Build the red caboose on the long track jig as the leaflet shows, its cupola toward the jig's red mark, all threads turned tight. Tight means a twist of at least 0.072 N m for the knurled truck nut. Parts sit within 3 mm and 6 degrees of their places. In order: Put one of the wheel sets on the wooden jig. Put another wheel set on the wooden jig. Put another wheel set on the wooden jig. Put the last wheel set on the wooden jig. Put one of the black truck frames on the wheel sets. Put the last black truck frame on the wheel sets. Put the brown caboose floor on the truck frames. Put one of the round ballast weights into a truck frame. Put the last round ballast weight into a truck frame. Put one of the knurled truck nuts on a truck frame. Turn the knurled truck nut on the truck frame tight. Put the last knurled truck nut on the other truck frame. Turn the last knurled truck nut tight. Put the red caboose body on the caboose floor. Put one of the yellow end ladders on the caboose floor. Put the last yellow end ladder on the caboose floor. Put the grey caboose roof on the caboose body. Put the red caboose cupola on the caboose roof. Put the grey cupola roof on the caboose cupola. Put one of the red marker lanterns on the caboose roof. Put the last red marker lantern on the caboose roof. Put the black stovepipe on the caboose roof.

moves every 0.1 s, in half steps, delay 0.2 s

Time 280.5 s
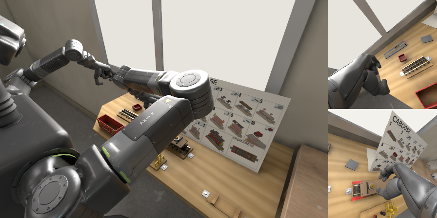C535 R489612399500600499597500526026t515526624i524567626m506567625r490540566l479539560e521552333 L423598451501600499435500424023t517480606i517426607m506456574r490460566l479461559e336579423

B490444501
B489442501
B489445501
B491453501
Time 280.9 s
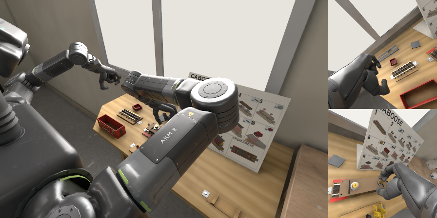C535 R502612383500600499597500526026t515526624i524567626m506567625r490540566l479539560e532552319 L435597436500600500435500424023t517480606i517426607m506456574r490460566l479461559e347579411

B493463501
B496476500
hold
hold
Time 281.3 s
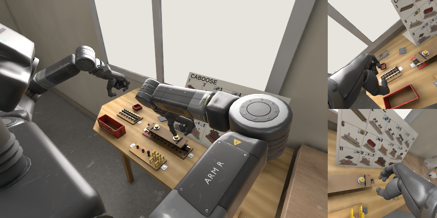C535 R515612367500600500596500526026t515526624i524567626m506567625r490540566l479539560e544552304 L448597419500600500436500423023t517480606i517426607m506456574r490460566l479461559e359579393

hold
hold
hold
hold
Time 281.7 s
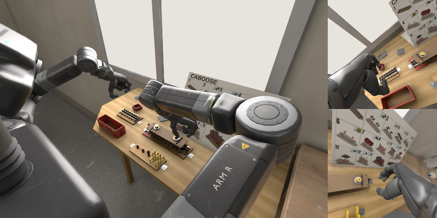C535 R516612366500600499596500526026t515526624i524567626m506567625r490540566l479539560e546552303 L449598418500600500436500423023t517480606i517426607m506456574r490460566l479461559e361579392

hold
hold
hold
R500498498 L500498498i500500501
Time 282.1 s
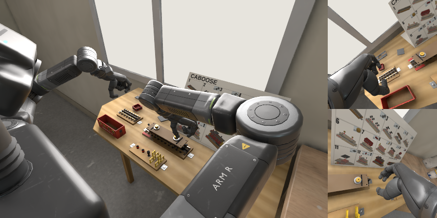C535 R517612366500600499596500526026t515526624i524567626m506567625r490540566l479539560e546552302 L450597418500600500436500423023t517480606i517426607m506456574r490460566l479461559e361579392

Lt500502505i500496507m500500506
Lt501511513i501486515m499497523
Lt502522517i503475516m498475544
Lt498529511i504476509m499449544
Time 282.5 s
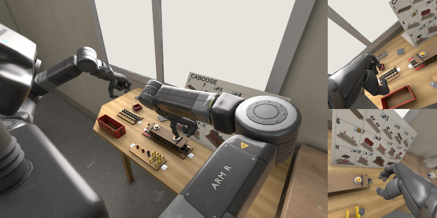C535 R516612366500600499596500526026t515526624i524567626m506567625r490540566l479539560e546552302 L450597418500600500436500423026t517481609i516424612m506457578r490460566l479461559e361579392

Lt499521504i506484502m500441527
Lt498510499i505493499m502464507
Lt499504499m502481499
hold
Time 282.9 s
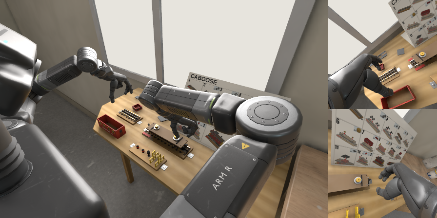C535 R516612366500600499596500526026t515526624i524567626m506567625r490540566l479539560e546552302 L450597418500600500436500423094t516509624i522396625m505404626r490460566l479461559e361579392

hold
Lm500499500
hold
R504496494 L496502496t500491501i500508501m500504500
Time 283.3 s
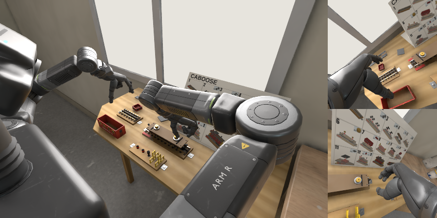C535 R516612366500600499596500526026t515526624i524567626m506567625r490540566l479539560e546552302 L450597418500600500436500423096t515512623i524394624m507394625r490460566l479461559e361579392

R519494479500494500500 L484518495t500485501i500513501m500510500
R538488462500488500500 L467540492t500485501i500515501m500513500
R559482442502482500500 L451564489t500493500i500506500m500513500
R574478429502478500500 L441580485t500496500i500505500m500506500
R580478423500476500500e561494382 L435586486m500505500
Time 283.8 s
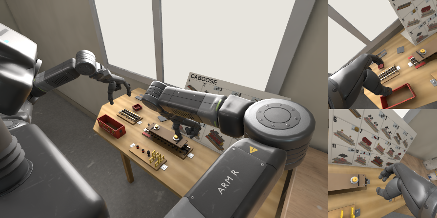C535 R522611361500600499595500532026t515526624i524567626m506567625r490540566l479539560e553552293 L445603417500600500436500423076t515497624i524409625m506405625r490460566l479461559e353578386

R580478425500476500500e553498375 L437582488
R580478425500476500500e542502369 L447568491
R580480425500476500500 L463550492
R580480425500476500500 L482528495
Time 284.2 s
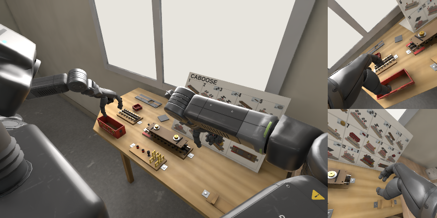C535 R537606346500600500588500547026t515526624i524567626m506567625r490540566l479539560e564552267 L432621415500600500436500423069t515495624i524412625m506411625r490460566l479461559e340572374

R580480425500476500500 L494516498
R582478425500476500500
R582478425500476500500
R580480427500476500500
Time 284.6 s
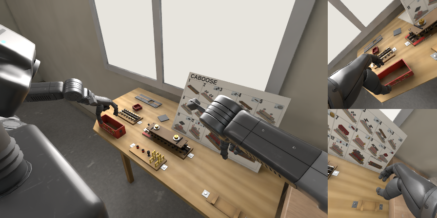C535 R554602331500600500579500562026t515526624i524567626m506567625r490540566l479539560e567557239 L429626415500600500436500423068t515495624i524412625m506411625r490460566l479461559e338570372

R574482431500478500500
R561484442500482500500
R546488457500486500500
R525492478
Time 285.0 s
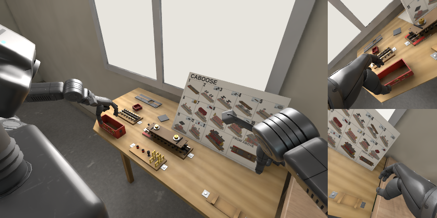C535 R569598316500600501568500573026t515526624i524567626m506567625r490540566l479539560e563564219 L429626414500600500436500423068t515495624i524412625m506411625r490460566l479461559e338570372

hold
hold
hold
hold
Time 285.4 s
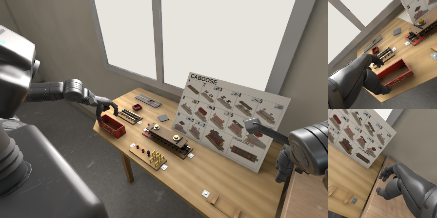C535 R574597312500600501564500577026t515526624i524567626m506567625r490540566l479539560e562565216 L429626414500600500436500423068t515495624i524412625m506411625r490460566l479461559e338570372

L502500500
R500500502 L502500502
L502500502
hold
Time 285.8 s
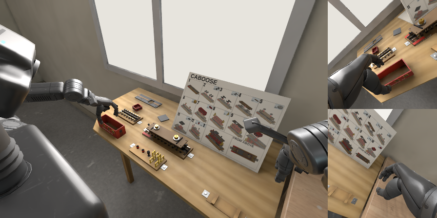C535 R573597312500600501564500576026t515526624i524567626m506567625r490540566l479539560e562565216 L429627415500600500436500423068t515495624i524412625m506411625r490460566l479461559e338570372

hold
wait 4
L500514500
L500528500
L502536500
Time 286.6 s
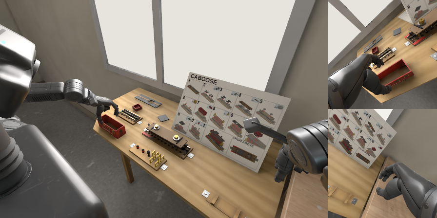C535 R573597312500600501564500576026t515526624i524567626m506567625r490540566l479539560e562565216 L429627415500600500436500423068t515495624i524412625m506411625r490460566l479461559e338570372

L502534502t500496500i500504500m500503500
L500526500t500494500i500506500m500505500
L500516500t500494500i500506500
Lt500494500i500506500m500505500
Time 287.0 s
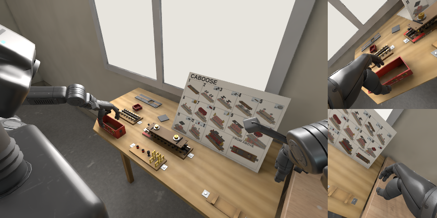C535 R573597312500600500564500576026t515526624i524567626m506567625r490540566l479539560e562565216 L429634415500600500436500423065t515493624i524414625m506413625r490460566l479461559e339571374

Lt500495500i500505500m500505500
Lt500495500i500505500m500505500
Lt500501500i500501500m500505500
Lm500505500
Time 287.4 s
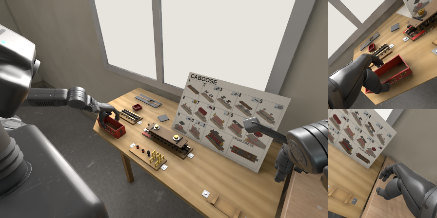C535 R573597312500600501564500576026t515526624i524567626m506567625r490540566l479539560e562565216 L429635415500600500436500423053t515487624i524420625m506419625r490460566l479461559e339571374

Lt500495500i500502500m500501500r500500499
Lt500487499i500505499m500502499r500500497l500500498
Lt501480497i499508499m500505498
Li499508499m500507498r500500497l501500497
